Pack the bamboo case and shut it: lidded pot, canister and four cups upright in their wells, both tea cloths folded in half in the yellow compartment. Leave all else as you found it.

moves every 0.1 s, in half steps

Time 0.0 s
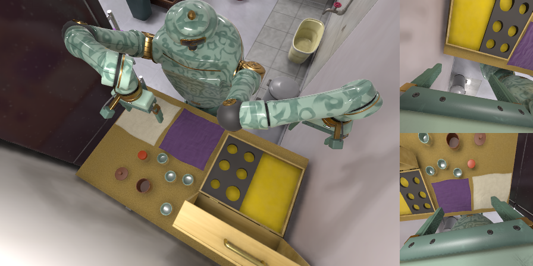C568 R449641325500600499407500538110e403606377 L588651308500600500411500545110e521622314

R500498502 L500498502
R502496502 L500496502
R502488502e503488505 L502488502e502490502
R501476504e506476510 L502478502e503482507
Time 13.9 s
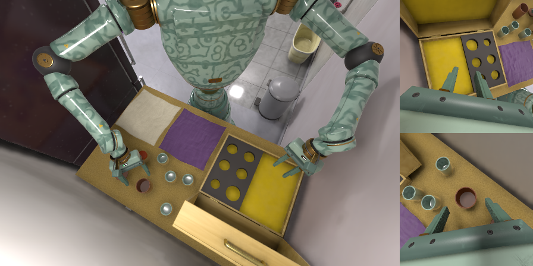C568 R430699280522586453410500457084e386608354 L568671283456586475439492579038e625617361

R502500500 L528516504499514475500
L518510504500508484500
L510504502500504492500
hold
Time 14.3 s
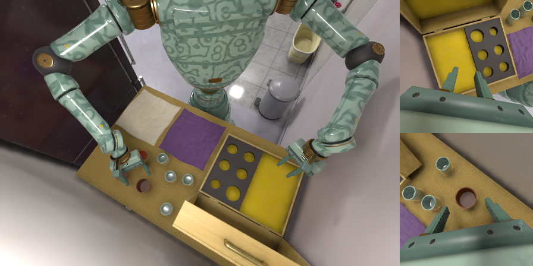C568 R430699280522586453410500457084e386608354 L572674283466591478445500584038e624616359

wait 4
L498500502
hold
hold
L500498502
hold
R500500500
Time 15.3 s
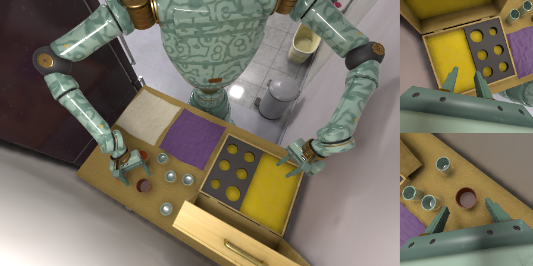C568 R430699280522586453410500457084e386608354 L572674284466591478445499583038e624616359

R503512495
R506526489e520510476
R510540482
R511546478
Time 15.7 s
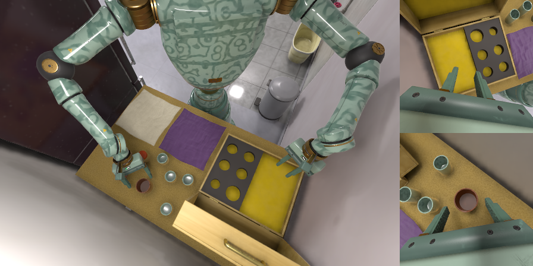C568 R432704277522586453410500457084e390611349 L572673284466591478445500583038e624616359

R510542482
R507528487
R503514495
R500504498500502500500
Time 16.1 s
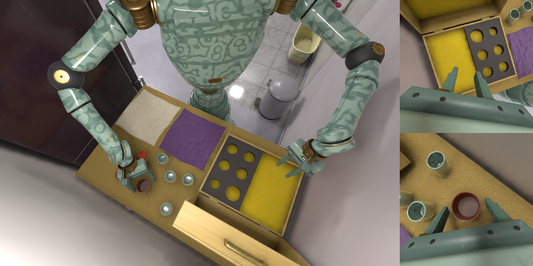C568 R433711274522586453410500457084e395615346 L572674284466591478445499583038e624616359

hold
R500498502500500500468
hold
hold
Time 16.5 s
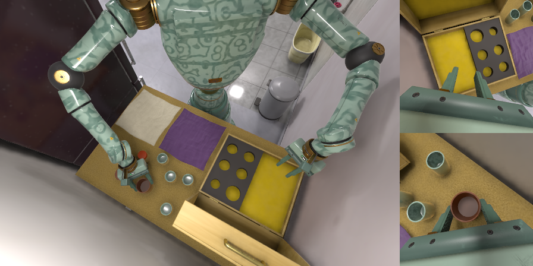C568 R433711274522586453410500457061e395615346 L572674284466591478445499583038e624616359

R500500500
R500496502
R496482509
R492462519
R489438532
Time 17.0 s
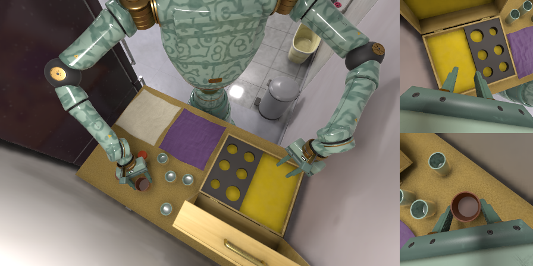C568 R432708276522586453410500457061e392613348 L572674284466591478445499583038e624616359

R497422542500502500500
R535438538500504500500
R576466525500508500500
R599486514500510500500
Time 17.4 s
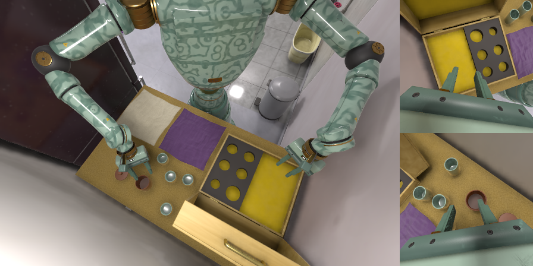C568 R439695284521586453408500460052e387608353 L572673284466591478445500583038e624616359

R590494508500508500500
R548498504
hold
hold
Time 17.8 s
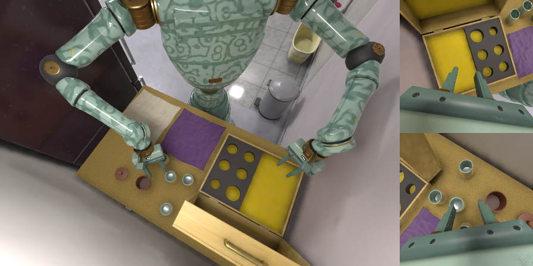C568 R451695285519586452407500464052e391610348 L572674284466591478445499583038e624616359

hold
hold
R482502500500498500532
R459506499500496500500
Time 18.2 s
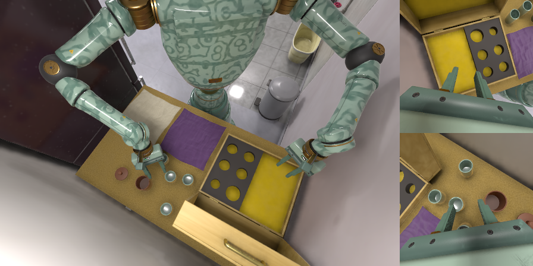C568 R450695285519586452407500463066e391610349 L572674284465591478445499583038e624616359

R435510498500494500500
R419516496500492500500
R424526491500492500500
R444536486500494500500
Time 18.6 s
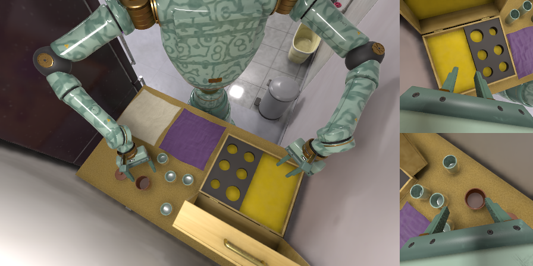C568 R435699284522586453409500458084e386609354 L572673284466591478445500583038e624616359

R474548478
R502552472
R512546474
R510534482
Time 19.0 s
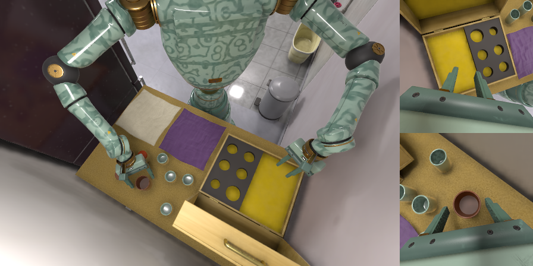C568 R432708279522586454410500457084e391614349 L572674284466591478445499583038e624616359

R506518491
hold
hold
R500500502500500500468
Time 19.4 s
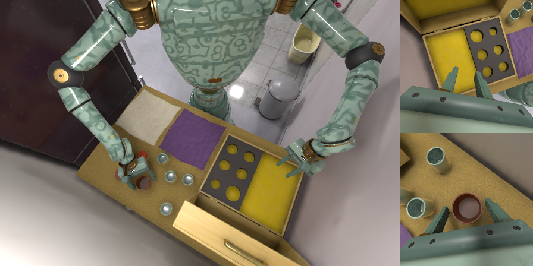C568 R433712277522586453410500457084e393616347 L572673284466591478445500583038e624616359

hold
hold
hold
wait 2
R502496502
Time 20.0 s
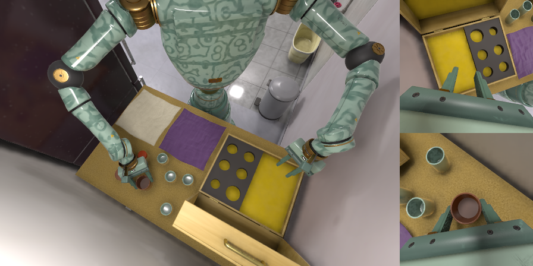C568 R433712277522586453410500457061e393616347 L572674284466591478445499583038e624616359

R496482509
R492462519
R489438532
R497424540
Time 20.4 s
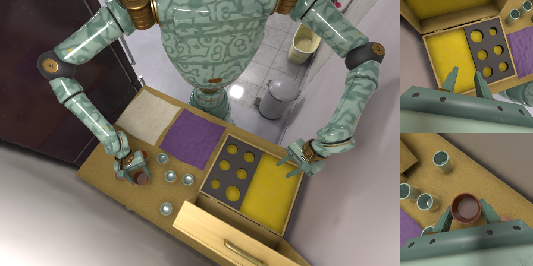C568 R431702282522586453410500457061e388611352 L572674284465591478445499583038e624616359

R534438530500504500500
R575462512498508500500
R600482500498510500500
R608494495500512500500e549516443
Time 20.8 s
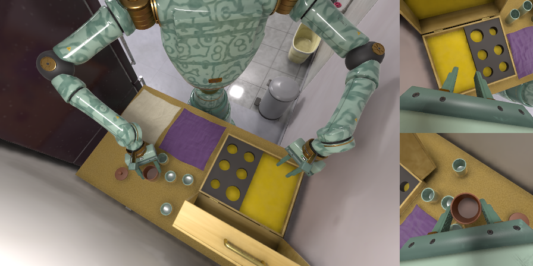C568 R448696284519586452407500463061e388610351 L572674284466591478445499583038e624616359

R608498493500510498500e561518438
R606498493500510498500
R606498493500510500500
R605498490500510500500
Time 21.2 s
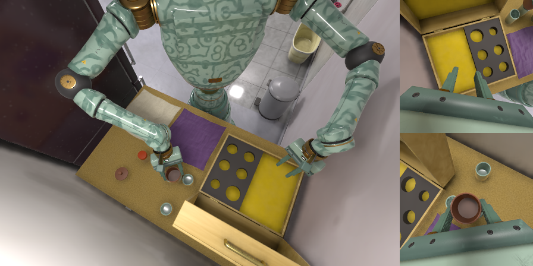C568 R468696282516586451405500469061e403614338 L572674284466591478445500583038e624615359

R605498486500510500500
R604498482498510500500
R603498480498512498500
R602498475500512498500
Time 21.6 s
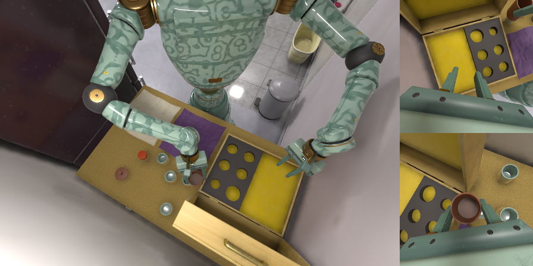C568 R493696277511586449402500479061e423618328 L572674284466591478445500583038e624615359

R602498473500510500500
R600498473500510500500e613502478
R601498471500510500500e620492485
R597498468500510500500e624490495
